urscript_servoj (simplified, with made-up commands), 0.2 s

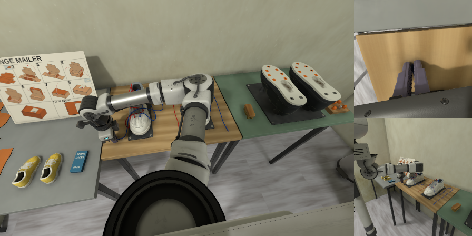R joints 28 87 -101 117 -98 83 -9, 612 216 13, 1 -1 -100, 99 15 1, 7. Torso joints 616. Base. Head -9 54. Camera 241 -12 619, 59 -10 -80, -16 -99 0
servoj([0.4840, 1.5187, -1.7572, 2.0345, -1.7094, 1.4421, -0.1599])
rq_move(240)
set_torso([0.616])
set_base([0.000, 0.000, 0.0000])
set_head([-0.1640, 0.9345])

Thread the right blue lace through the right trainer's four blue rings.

servoj([0.4840, 1.5171, -1.7633, 2.0328, -1.7207, 1.4379, -0.1576])
rq_move(213)
set_base([0.000, 0.000, 0.0002])
